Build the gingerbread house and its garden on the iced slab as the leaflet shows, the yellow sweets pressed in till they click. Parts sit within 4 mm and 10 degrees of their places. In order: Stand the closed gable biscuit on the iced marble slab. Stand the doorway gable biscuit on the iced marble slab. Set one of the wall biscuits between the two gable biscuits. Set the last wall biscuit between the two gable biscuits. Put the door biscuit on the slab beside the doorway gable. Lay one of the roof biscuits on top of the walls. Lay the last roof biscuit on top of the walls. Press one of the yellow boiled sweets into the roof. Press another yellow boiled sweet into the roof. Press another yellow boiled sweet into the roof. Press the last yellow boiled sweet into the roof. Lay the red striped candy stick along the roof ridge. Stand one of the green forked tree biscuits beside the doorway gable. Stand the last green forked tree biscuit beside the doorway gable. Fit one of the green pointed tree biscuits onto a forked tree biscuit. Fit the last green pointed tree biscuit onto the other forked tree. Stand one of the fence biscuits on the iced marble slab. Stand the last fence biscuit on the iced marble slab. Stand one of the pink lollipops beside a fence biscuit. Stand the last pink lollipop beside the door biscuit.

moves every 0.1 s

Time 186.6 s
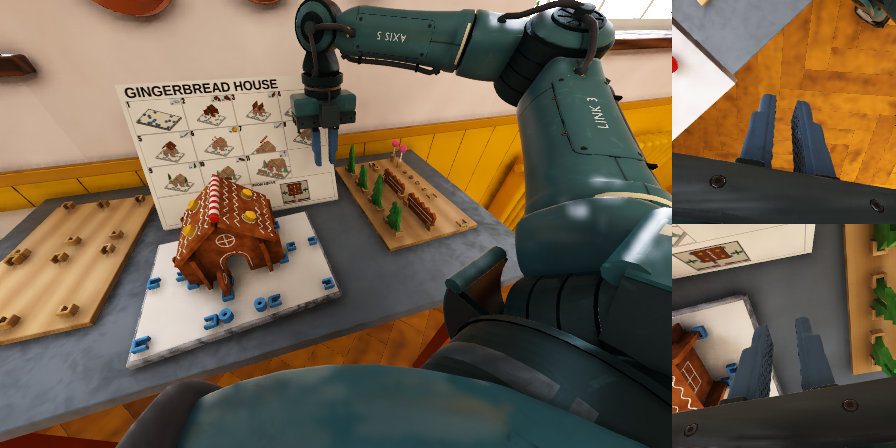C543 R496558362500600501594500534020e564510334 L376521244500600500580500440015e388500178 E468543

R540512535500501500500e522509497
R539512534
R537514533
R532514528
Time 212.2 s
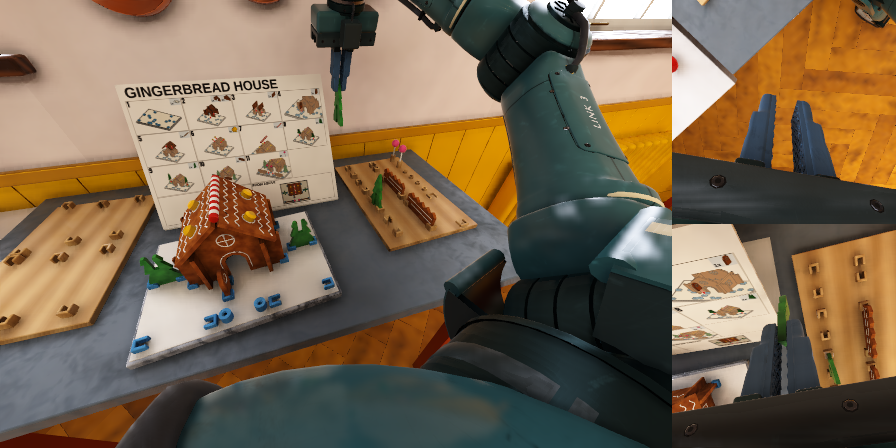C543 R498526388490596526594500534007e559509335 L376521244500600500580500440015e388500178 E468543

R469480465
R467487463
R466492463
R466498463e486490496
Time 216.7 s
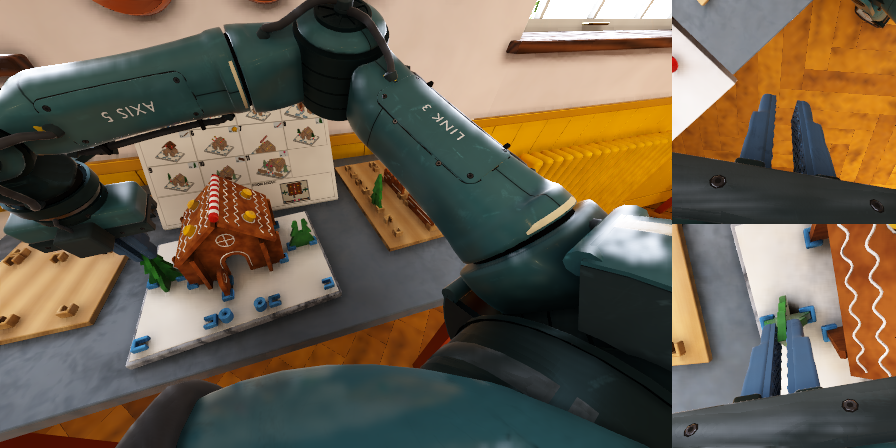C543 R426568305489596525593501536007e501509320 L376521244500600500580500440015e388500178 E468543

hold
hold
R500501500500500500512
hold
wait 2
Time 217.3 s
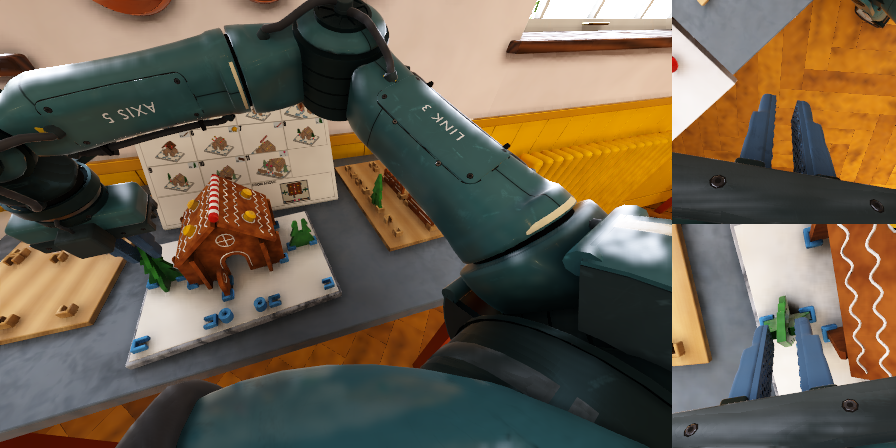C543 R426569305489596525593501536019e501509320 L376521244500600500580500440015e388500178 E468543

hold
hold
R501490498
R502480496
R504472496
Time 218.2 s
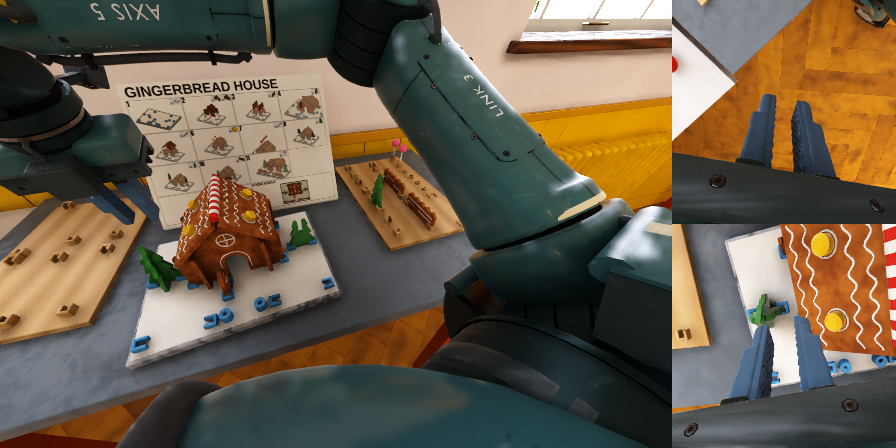C543 R435549309490597523593501536019e509501321 L376521244500600500580500440015e388500178 E468543

R541487524496500499500
R543494525496501498500
R543498525497501498500
R542501524497500498500
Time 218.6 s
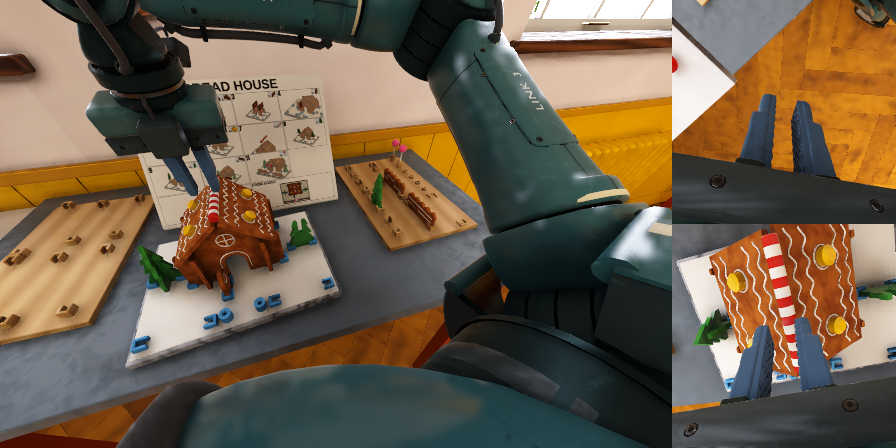C543 R454546320492598518594501535019e528501330 L376521244500600500580500440015e388500178 E468543

R543504524497500498500
R543505525497501498500
R543506525497501498500e543510507
R542507525497500499500e543511504
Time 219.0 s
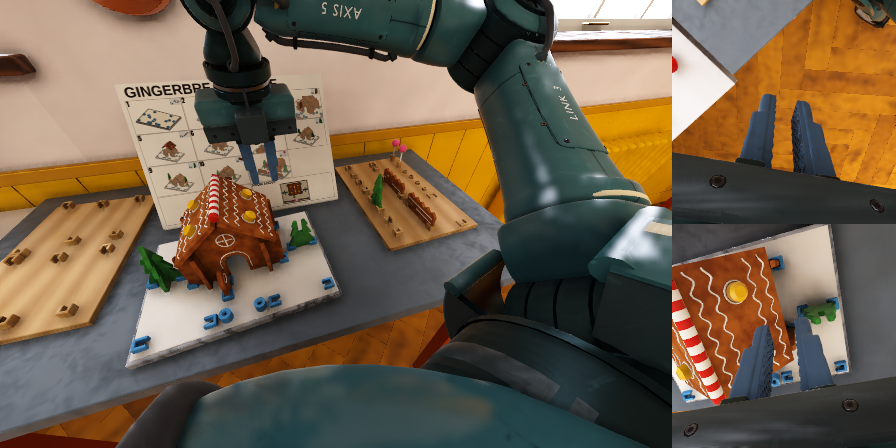C543 R473549331494599514594501535019e547506335 L376521244500600500580500440015e388500178 E468543

R542507525497500499500e542513502
R543507525497501498500
R543507525497501498500
R543508525497500498500
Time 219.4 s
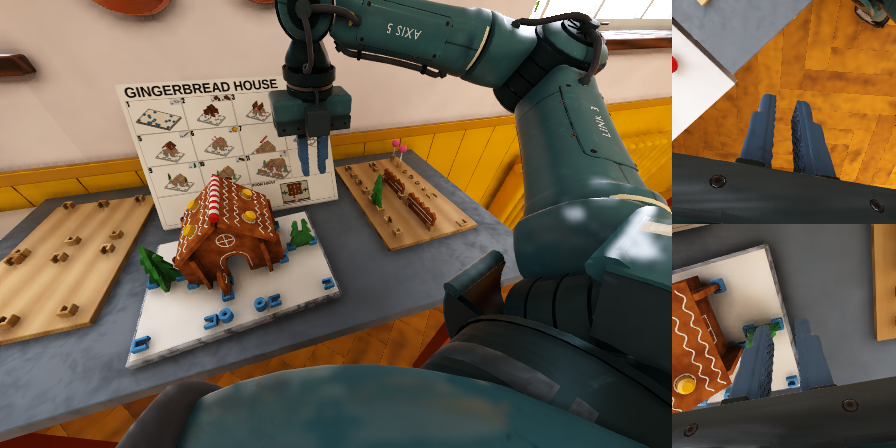C543 R492552343496599509594501534019e566513335 L375521244500600500580500440015e388500178 E468543

R542508525496500498500
R542508524
R542508524497501499500
R543508524497501498500
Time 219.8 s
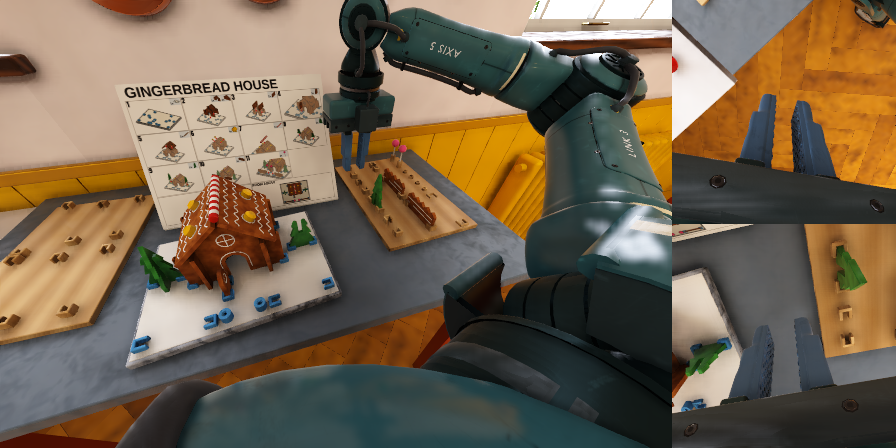C543 R510555354498600504594501533019e580520332 L376521244500600500580500440015e387500178 E468543

R541509524497500498500e523510490
R534510520498500499500e518508491
R525510515498500499500e514508493
R514506508
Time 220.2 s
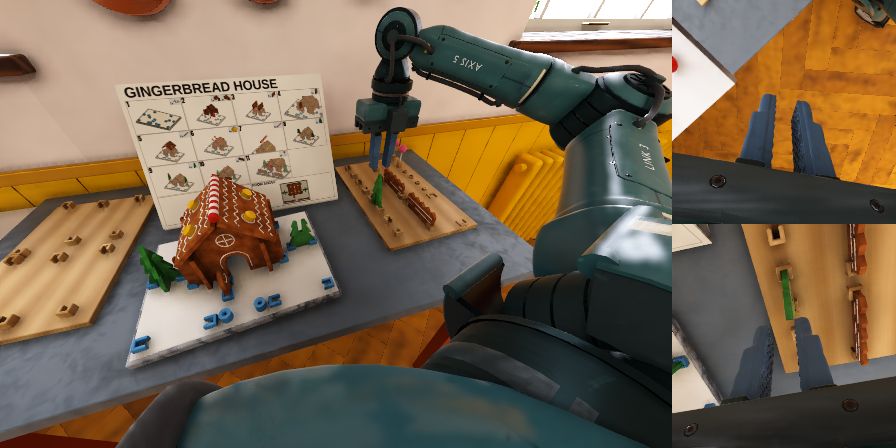C543 R524560362499600500594501533019e588524328 L375521244500600500580500440015e387500178 E468543

hold
hold
hold
hold
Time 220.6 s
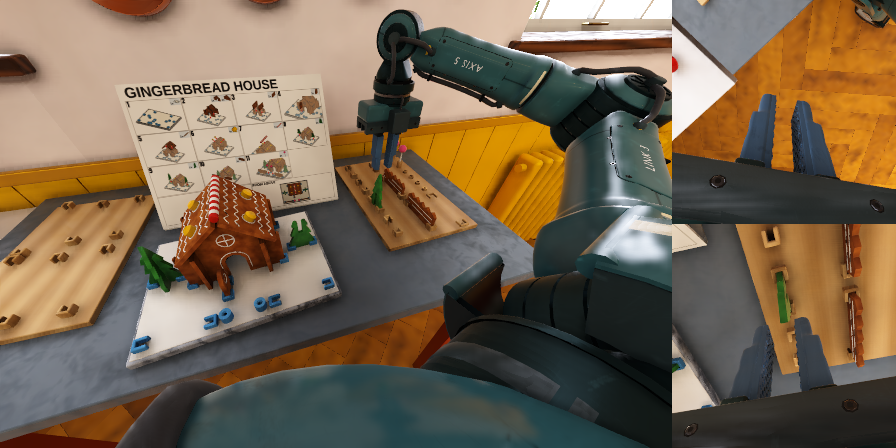C543 R524560362500600501594500533019e589525328 L376521244500600500580500440015e388500178 E468543

R500510500501501500500
R500519500
R500522500
R500520500
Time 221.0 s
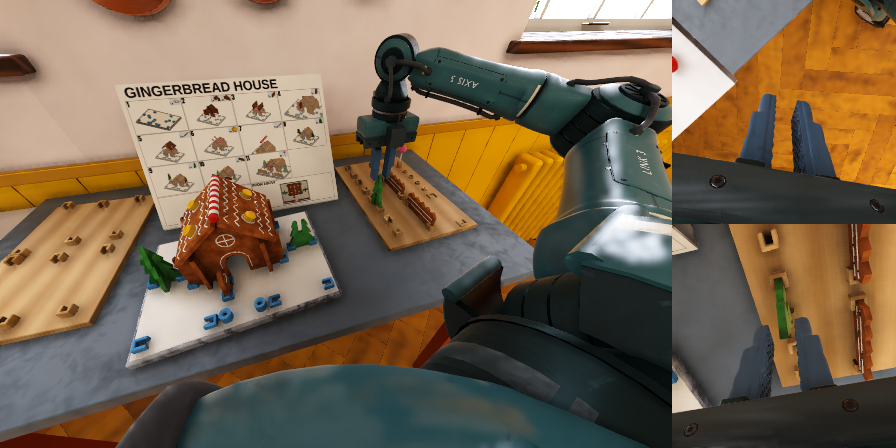C543 R524567362500600501595500533019e590527328 L376521244500600500580500440015e388500178 E468543

R500512500
hold
hold
hold
R500500500500500500489
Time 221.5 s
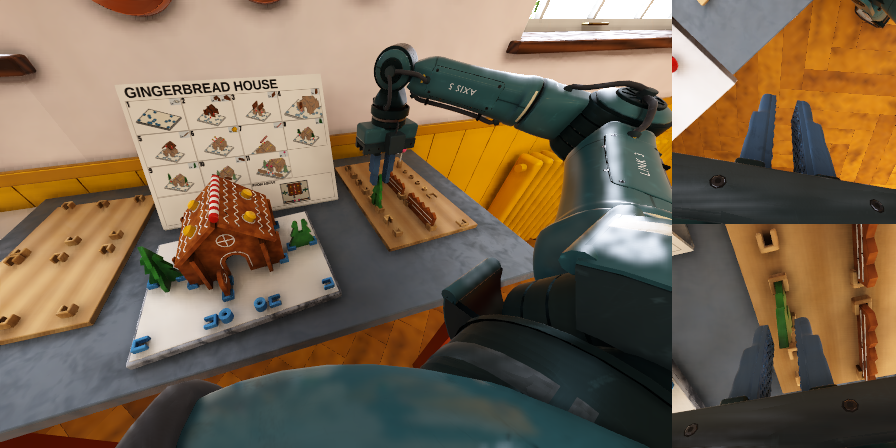C543 R524569362500600501595500533018e590528328 L376521244500600500580500440015e388500178 E468543

hold
hold
hold
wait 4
R500495500
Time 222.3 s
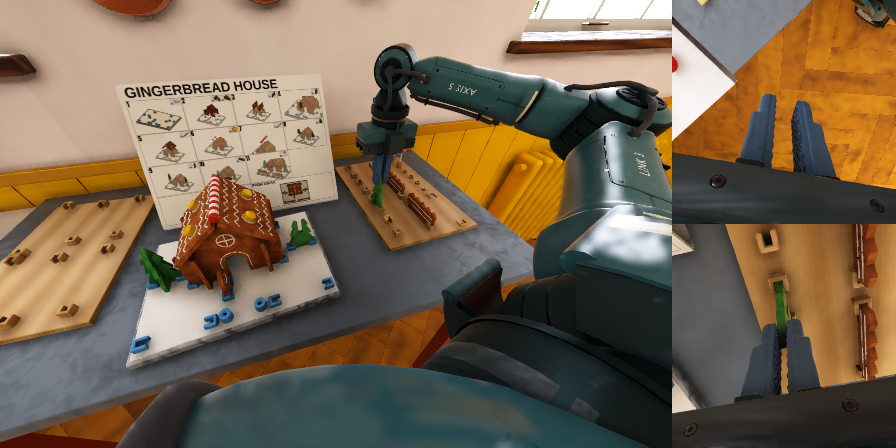C543 R524569362500600501595500533007e590528328 L376521244500600500580500440015e388500178 E468543

R500487500
R496480497
R491477493
R482477486
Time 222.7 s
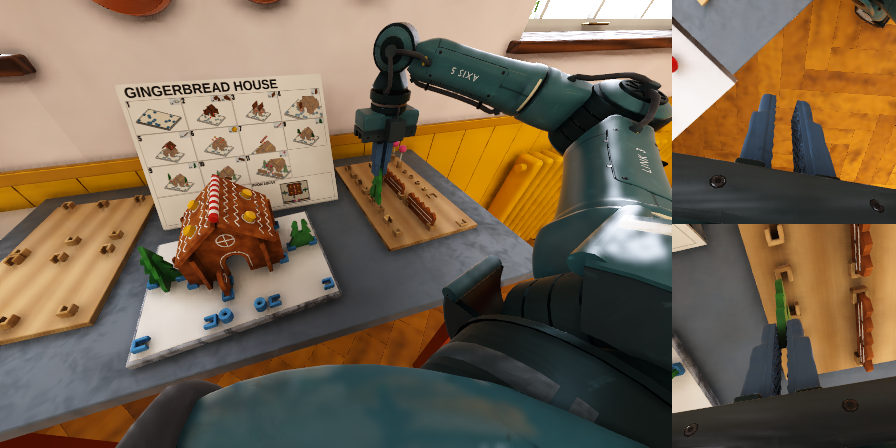C543 R522562361500600501595500533007e588526329 L376521244500600500580500440015e388500178 E468543

R471479477500499500500e484483506
R464483471
R462486469500499500500
R461489469499499501500
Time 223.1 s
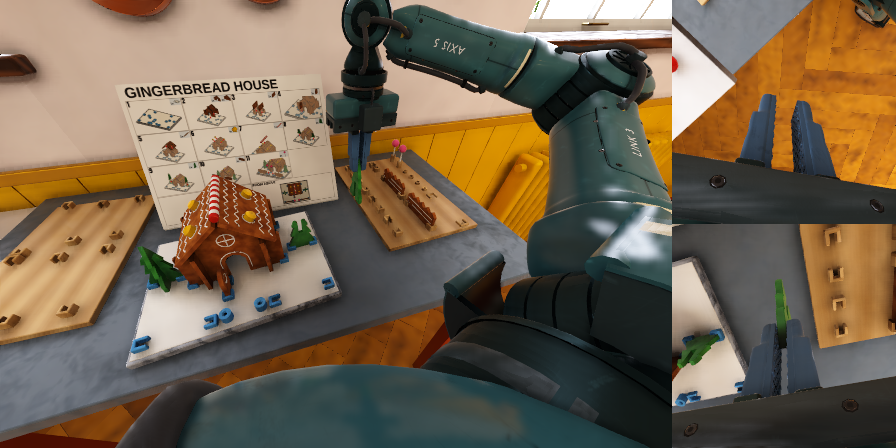C543 R508554348500600502594500534007e579518332 L376521244500600500580500440015e388500178 E468543

R461490469
R461491469500499500500
R461491469500499500500
R464494472e468484502
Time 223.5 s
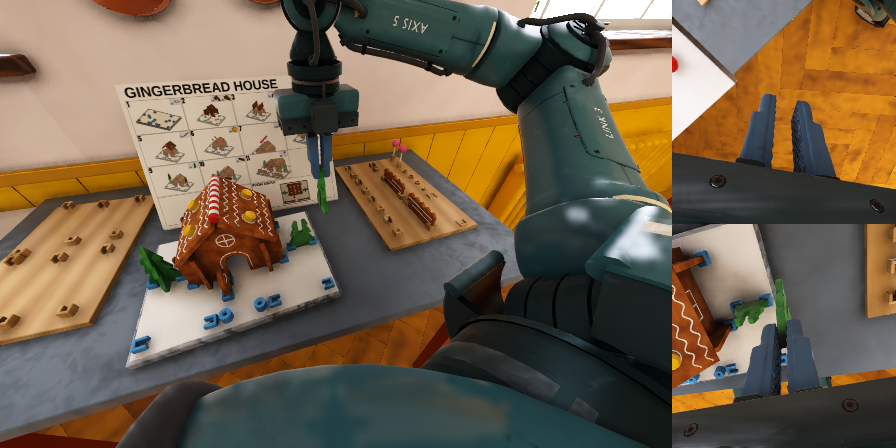C543 R491550334500600501594500535007e565512335 L376521244500600500580500440015e388500178 E468543

R471499478500499501500
R482501486
R493501494
hold
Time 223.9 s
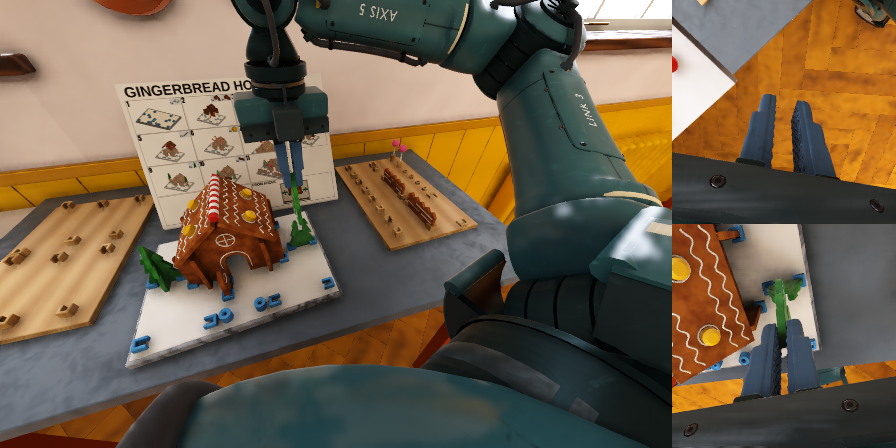C543 R482550327499600501593500536007e557508335 L376521244500600500580500440015e388500178 E468543

hold
hold
R499503500499500500500
R499507500
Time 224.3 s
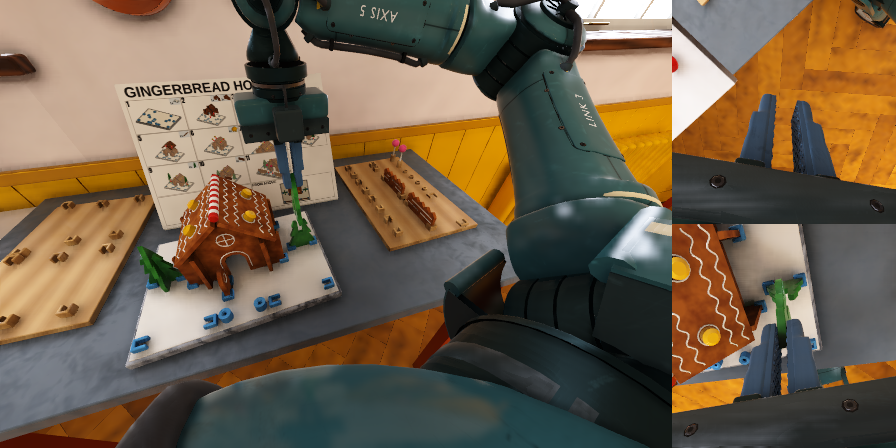C543 R482550327499600501593501536007e557509335 L376521244500600500580500440015e388500178 E468543

R500508501
R500507501
R500508500
R500510499
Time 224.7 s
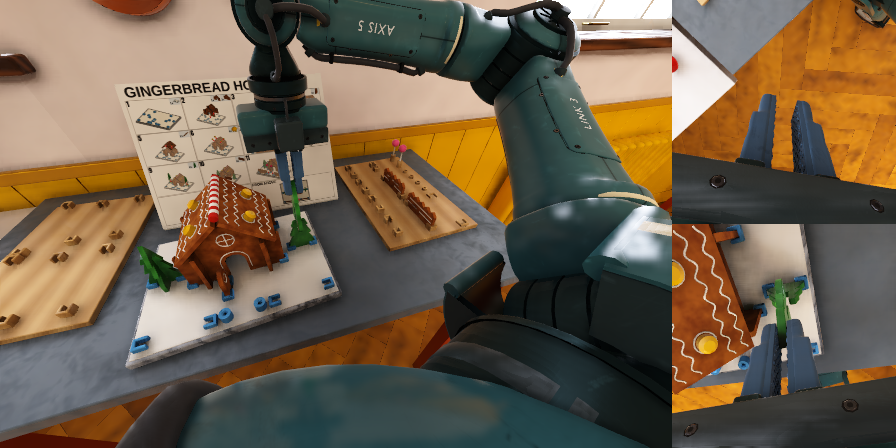C543 R482554328499600500593501536007e557510336 L376521244500600500580500440015e388500178 E468543

R500511500
R500510500
R500509500
R500509500
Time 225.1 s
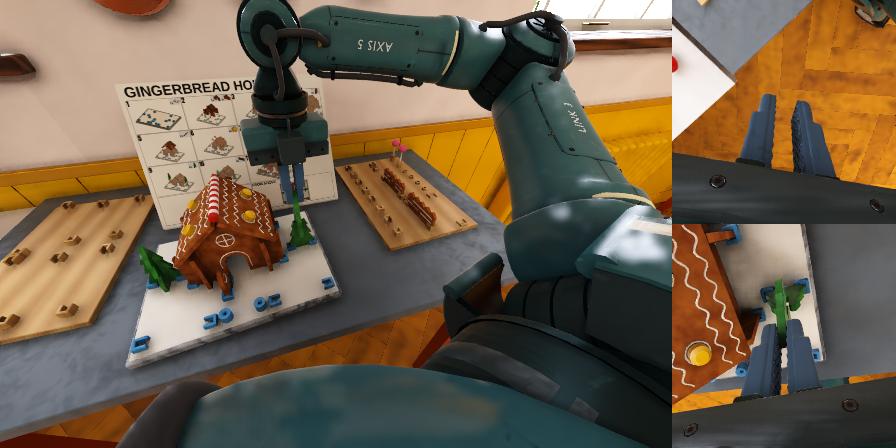C543 R482558328499600500593501536007e557512337 L376521244500600500580500440015e388500178 E468543

R500510500
R500511500
R500512500
R500513500
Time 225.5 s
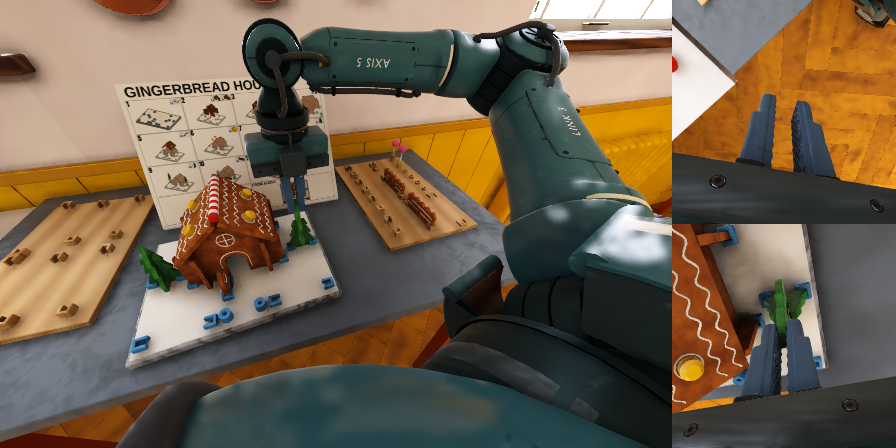C543 R482563328499600500593501536007e557514337 L376521244500600500580500440015e388500178 E468543

R500513500
R500511500
R501509500
R500507500
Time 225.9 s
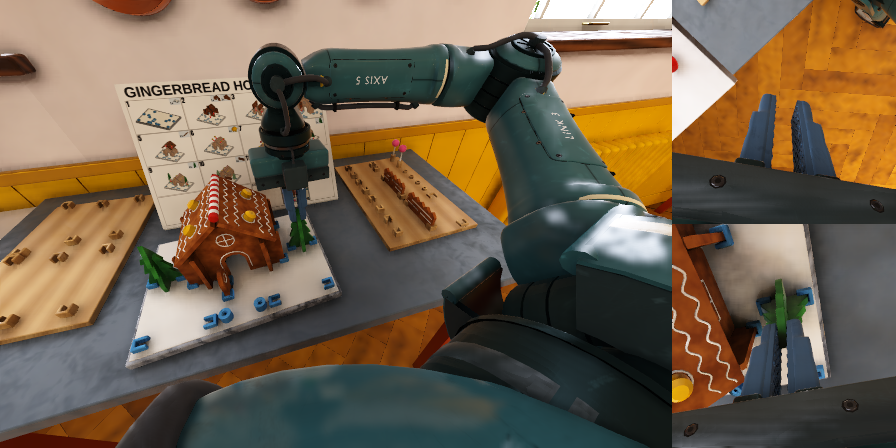C543 R482568328499600500593501536007e558516338 L376521244500600500580500440015e388500178 E468543

R500504500
hold
hold
R500500500
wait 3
R500500500500500500512
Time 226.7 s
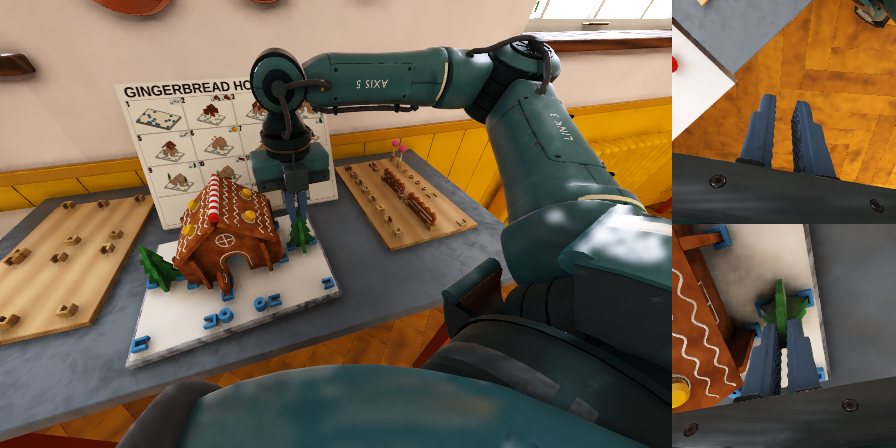C543 R482569328499600500593501536007e558517338 L376521244500600500580500440015e388500178 E468543

hold
hold
hold
hold
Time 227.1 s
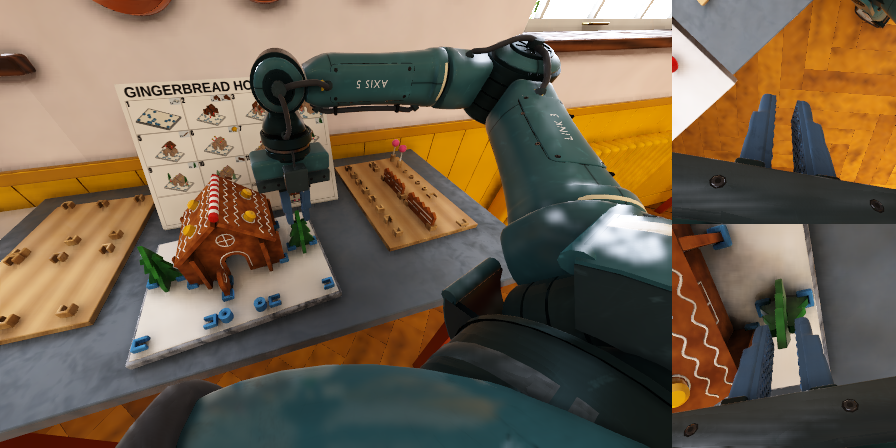C543 R482569328499600500593501536019e558517338 L376521244500600500580500440015e388500178 E468543

hold
R500491500
R500480500
R502472501
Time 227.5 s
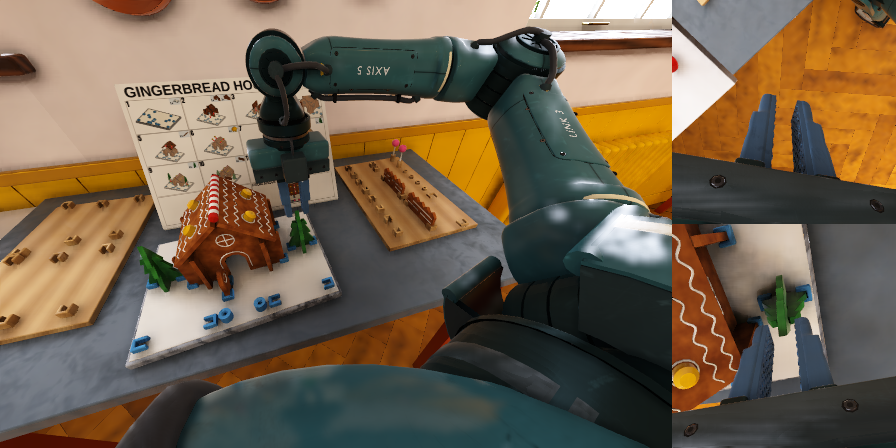C543 R482563328499600500593501536019e558515338 L376521244500600500580500440015e388500178 E468543

R508469503500500499500
R524478509
R538491514
R545503516
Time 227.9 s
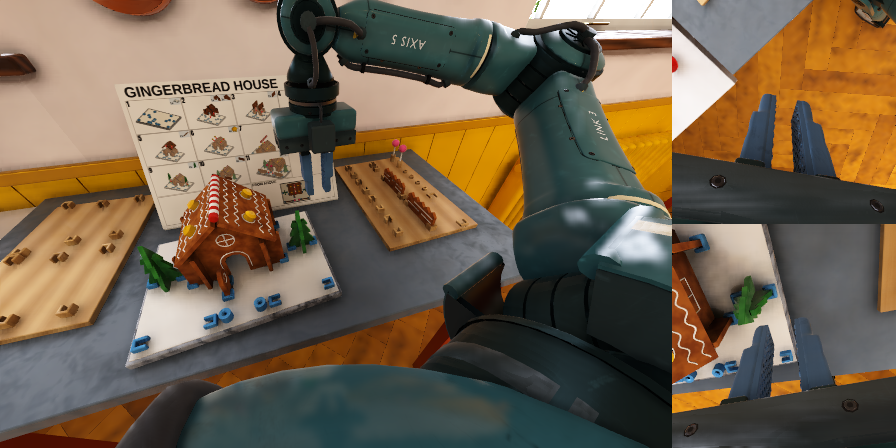C543 R494555332499600501593501536019e566514335 L376521244500600500580500440015e387500178 E468543

R546509517
R546512517500501499500e542516486
R546513516
R546513516
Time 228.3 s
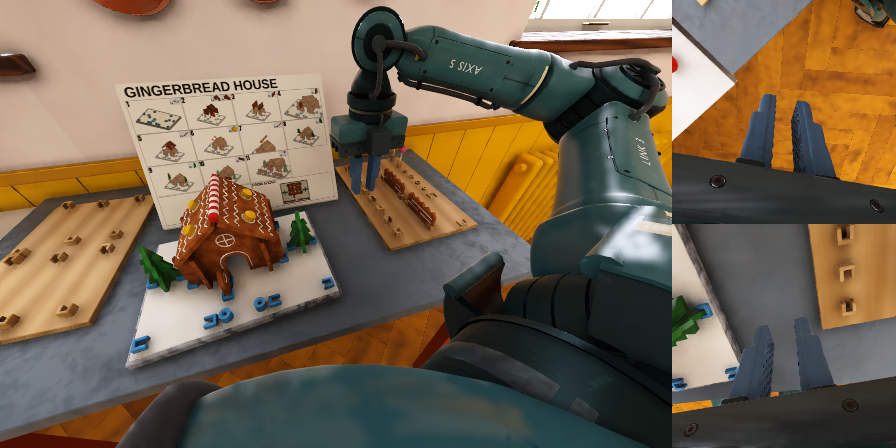C543 R515561340499600501594500535019e585522330 L376521244500600500580500440015e388500178 E468543

R546513517500501500500
R546512517
R545512517
R545513516
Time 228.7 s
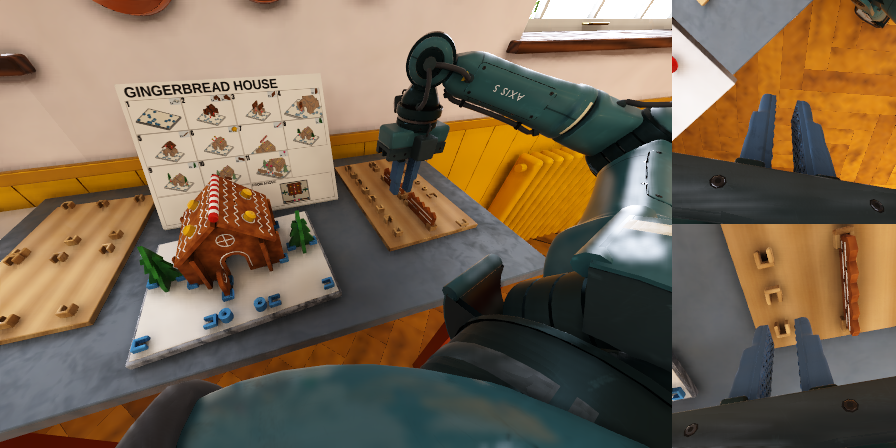C543 R532565347499600501594501534019e600532320 L376521244500600500580500440015e388500178 E468543

R543513516500501499500
R535514513
R524514508
R512509504
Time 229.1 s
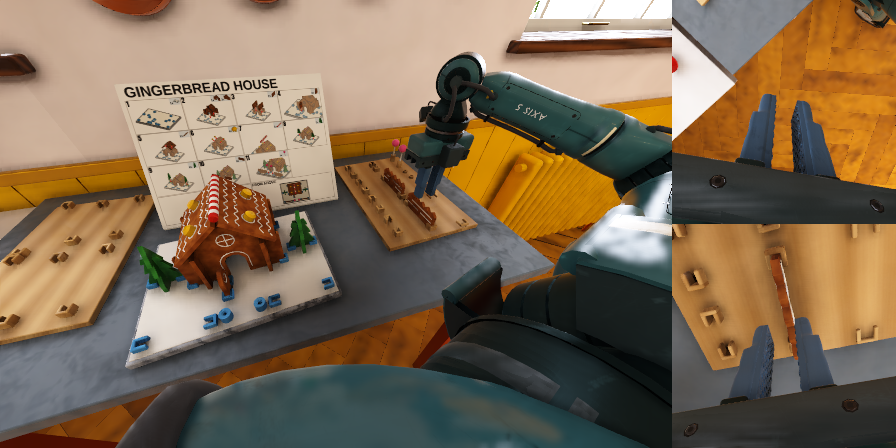C543 R548572353500600500594500533019e608537312 L376521244500600500580500440015e388500178 E468543

hold
hold
hold
hold
R500510500
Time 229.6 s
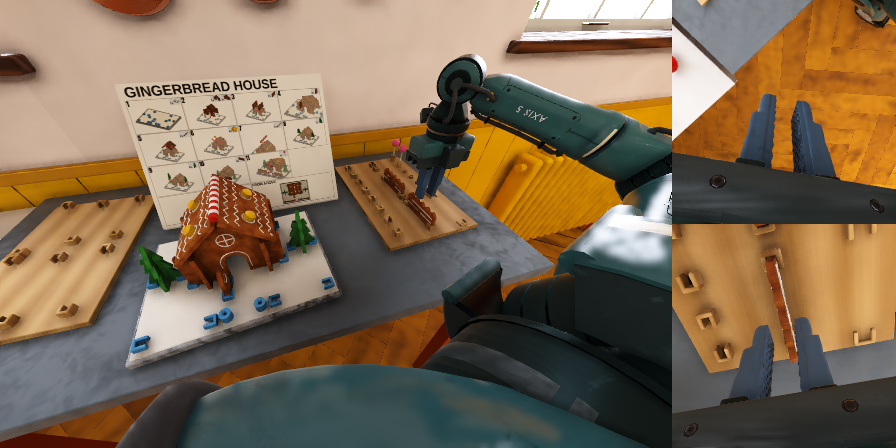C543 R548572353500600501594500533019e608538312 L376521244500600500580500440015e388500178 E468543

R500520500501501501500
R501523500
R500520500500500500500
R500512499
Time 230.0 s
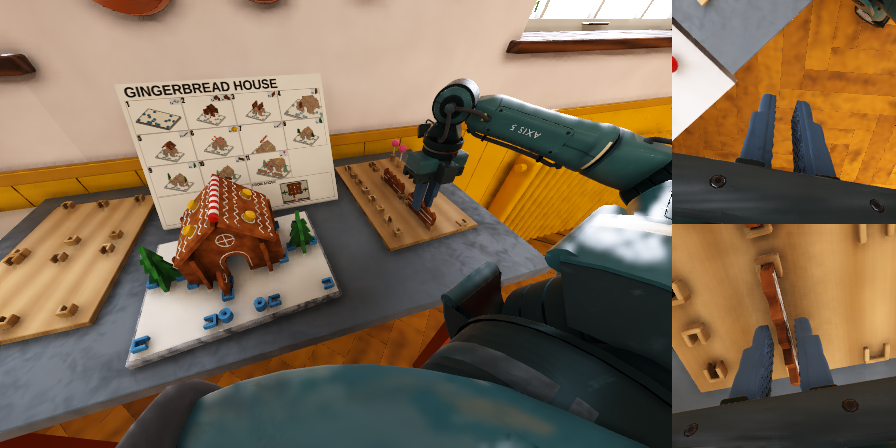C543 R548581353499600501595500533019e610539310 L376521244500600500580500440015e388500178 E468543

hold
hold
hold
R500500500500500500489
hold
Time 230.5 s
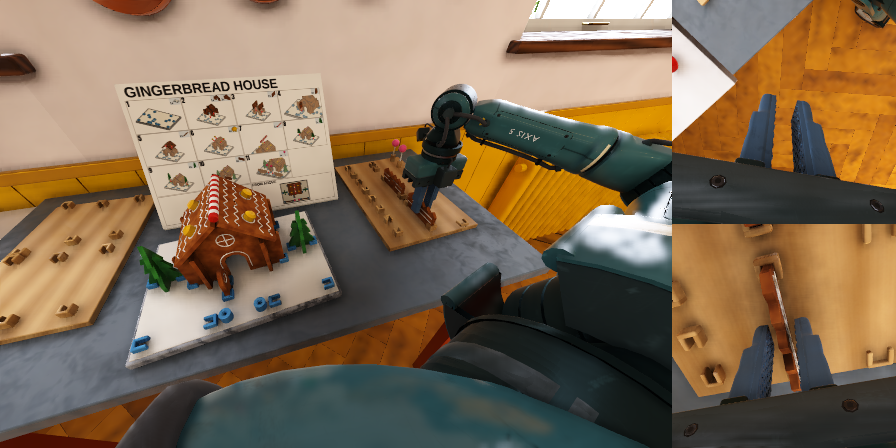C543 R548582353499600501594500533019e610539309 L376521244500600500580500440015e388500178 E468543

hold
hold
hold
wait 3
R500498500
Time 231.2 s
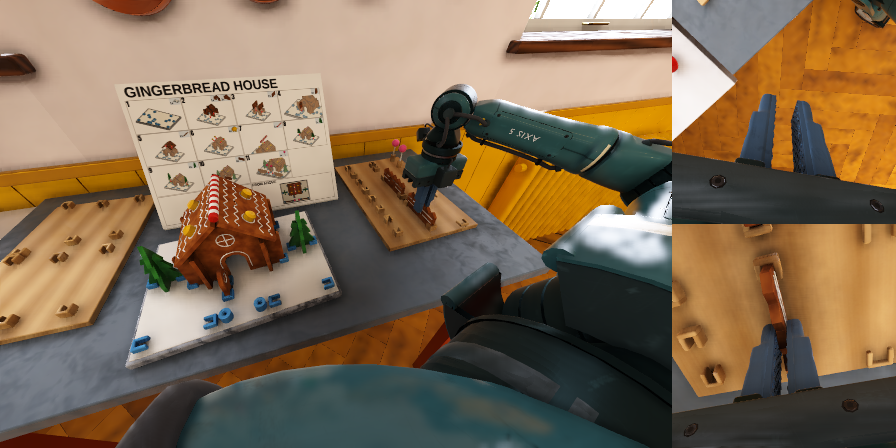C543 R548582353499600501594500533007e610539309 L376521244500600500580500440015e388500178 E468543

R500491500
R499483500
R493476496500497500500
R485472491500494500500
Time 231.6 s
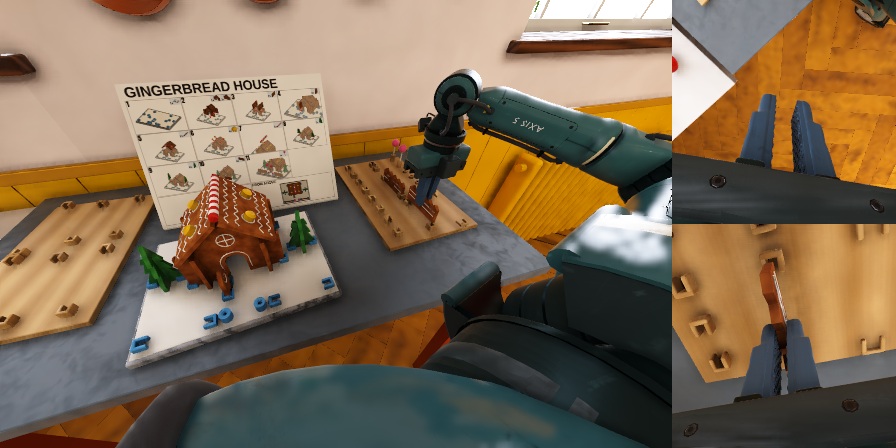C543 R547575352499600501594500534007e609538311 L376521244500600500580500440015e388500178 E468543

R474472484500489499500
R465474478500485499500e482483519
R460478475499483499500
R459481475499482499500
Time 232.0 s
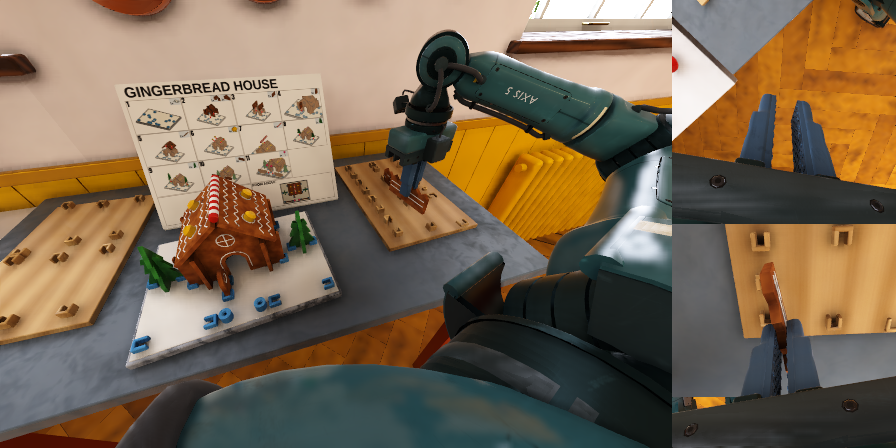C543 R536565344500600502587499550007e601531319 L376521244500600500580500440015e388500178 E468543

R458484475499482500500
R457485475499482500500
R457486474499482499500e465476520
R457488473500482499500e462474517
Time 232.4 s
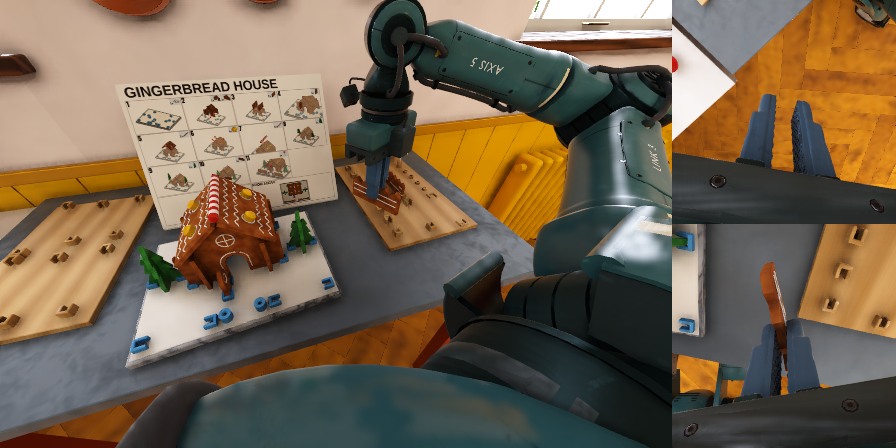C543 R517558333502600501569498572007e586522329 L376521244500600500580500440015e388500178 E468543

R458488472500483500500
R459488472499483500500
R459488473499482500500
R459488473499482500500
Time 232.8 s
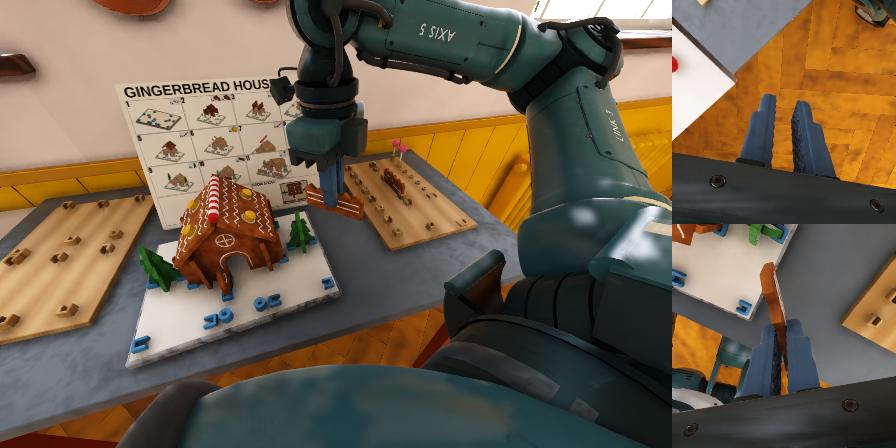C543 R497552319504600501544497590007e567512334 L376521244500600500580500440015e388500178 E468543

R459488473499482500500e452481502
R458488473499482500500
R458490473499482499500
R458492474500482499500
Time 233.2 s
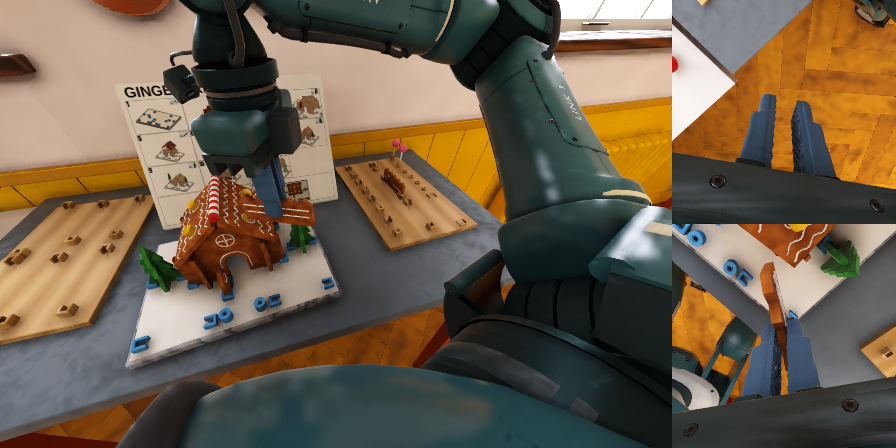C543 R478547306505600501517498598007e544505334 L376521244500600500580500440015e388500178 E468543

R458495474500482500500
R458499473499483500500
R458505474499483500500e454498486
R459511475500482500500
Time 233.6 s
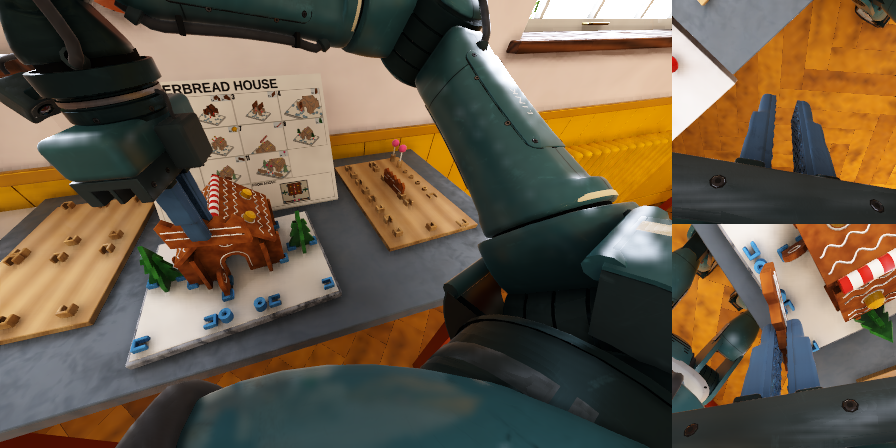C543 R460547294506600502490499599007e522503329 L376521244500600500580500440015e388500178 E468543

R462521476500484500500
R466531479500486500500
R474540484499489500500
R482546489499492501500
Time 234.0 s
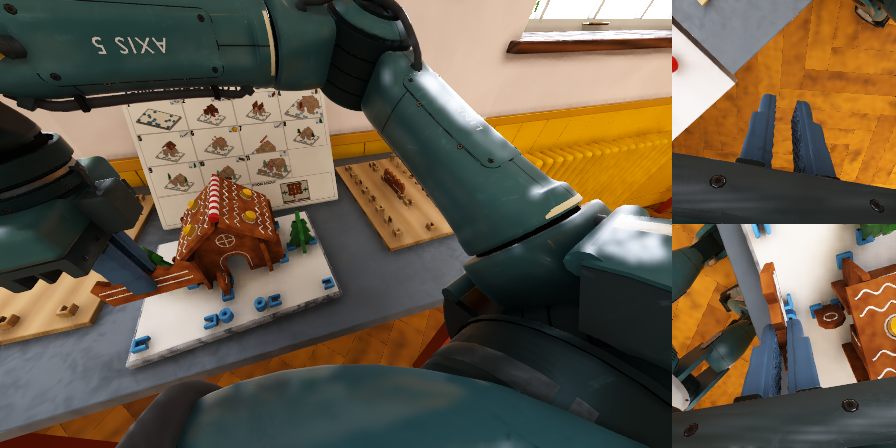C543 R445559285507600503469499595007e506509323 L376521244500600500580500440015e388500178 E468543

R489547495500495501500
R495543498
R498526499
hold
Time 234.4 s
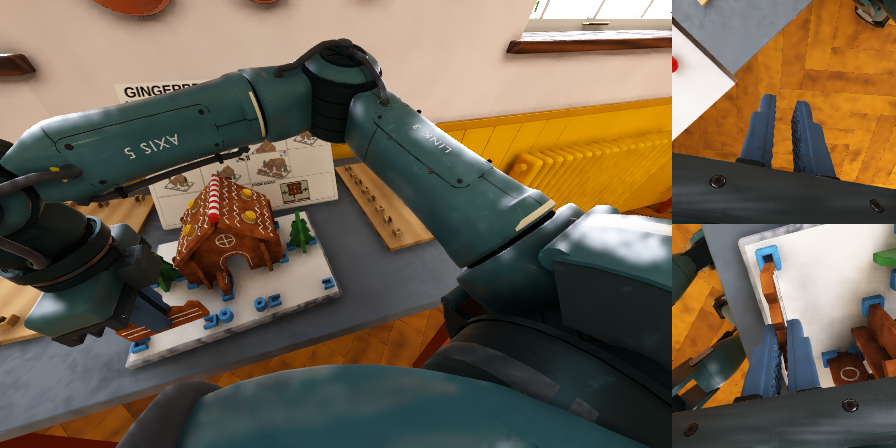C543 R442576283506600503464499593007e501517324 L376521244500600500580500440015e388500178 E468543

hold
hold
R500500500
R500502500500499500500
R501505499
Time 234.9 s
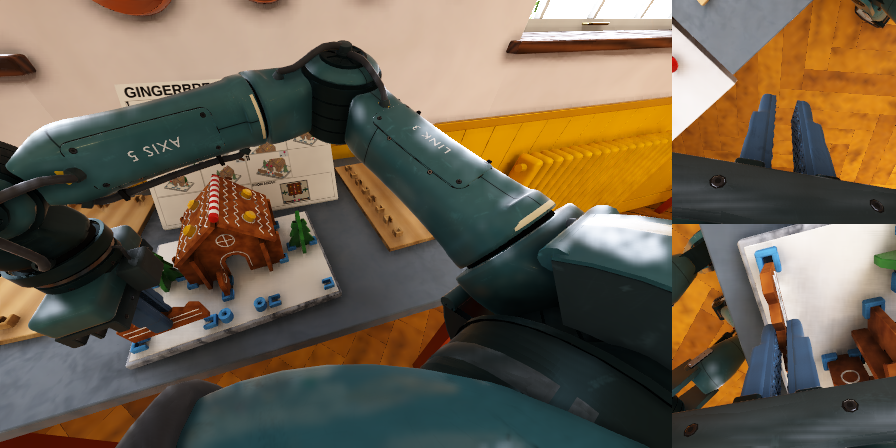C543 R442577283506600503463499593007e501517324 L376521244500600500580500440015e388500178 E468543

R501506499
R500505500
R499505500
R498505499
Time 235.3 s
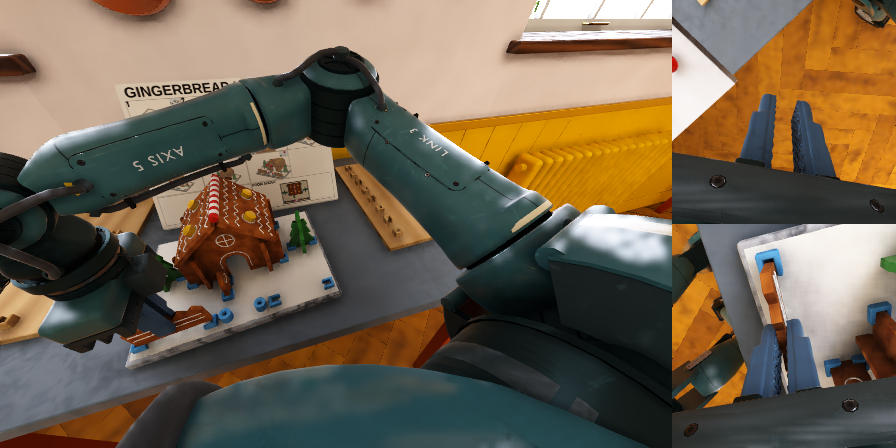C543 R442579282506600503463499593007e501518324 L376521244500600500580500440015e388500178 E468543

R498504499499500501500
R499503500499500502500
R501503500499500504500
R501504500498500504500
